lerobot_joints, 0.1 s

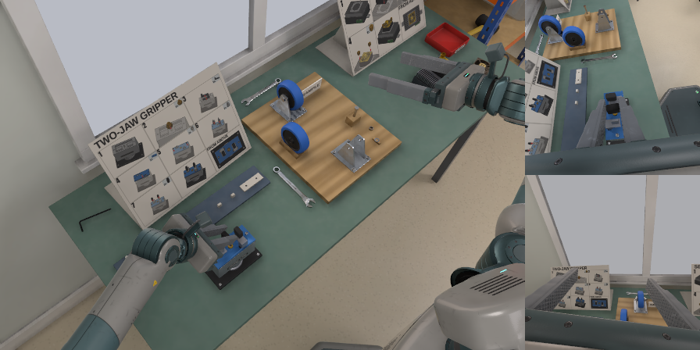R joints 83 78 -29 144 74 -81 -111, 500 -341 516, 94 17 -30, 10 -97 -24, 128. L joints 92 49 -92 117 -73 50 -28, 547 75 201, 4 -66 -75, -100 -2 -4, 24. Torso joints 657. Base. Camera 173 350 1212, 37 -38 -85, -66 -75 4
{"right_j1.pos": 82.5, "right_j2.pos": 78.0, "right_j3.pos": -28.6, "right_j4.pos": 144.1, "right_j5.pos": 73.8, "right_j6.pos": -80.8, "right_j7.pos": -110.7, "right_grip.pos": 100, "left_j1.pos": 92.3, "left_j2.pos": 49.5, "left_j3.pos": -92.4, "left_j4.pos": 116.9, "left_j5.pos": -72.8, "left_j6.pos": 49.9, "left_j7.pos": -28.3, "left_grip.pos": 18, "t1.pos": 657.1, "forward.pos": 0.0, "left.pos": 0.0, "turn_left.pos": 0.0}

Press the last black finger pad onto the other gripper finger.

{"right_j1.pos": 82.5, "right_j2.pos": 78.0, "right_j3.pos": -28.6, "right_j4.pos": 144.1, "right_j5.pos": 73.8, "right_j6.pos": -80.9, "right_j7.pos": -110.7, "right_grip.pos": 100, "left_j1.pos": 90.4, "left_j2.pos": 50.7, "left_j3.pos": -92.6, "left_j4.pos": 115.6, "left_j5.pos": -71.7, "left_j6.pos": 50.3, "left_j7.pos": -33.1, "left_grip.pos": 0, "t1.pos": 657.1, "forward.pos": 0.0, "left.pos": 0.0, "turn_left.pos": 0.0}
